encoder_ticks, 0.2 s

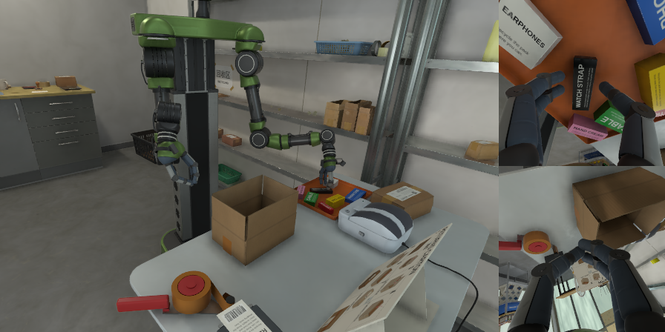R joints 13 4 134 -11 -106 -105, 509 -272 257, 45 38 -81, -20 92 33, 0, tips 0 -4 144, 12 3 146, -12 6 146. L joints 41 6 97 37 -87 114, 462 459 48, 0 0 -100, 88 -48 0, 51, tips 0 35 145, 12 -33 146, -12 -33 146. Torso joints 558. Base. Camera 1298 -577 666, -76 52 -39, 55 84 4
2195,2096,3577,1921,847,850,0,0,-4,144,12,3,146,-12,6,146,2510,2116,3152,2471,1057,3350,51,0,35,145,12,-33,146,-12,-33,146,558,0,0,2048

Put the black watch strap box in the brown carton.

2195,2096,3577,1921,847,850,0,0,-3,144,12,2,145,-12,6,146,2512,2112,3116,2473,1089,3323,51,0,34,146,12,-32,146,-12,-33,147,558,0,0,2048
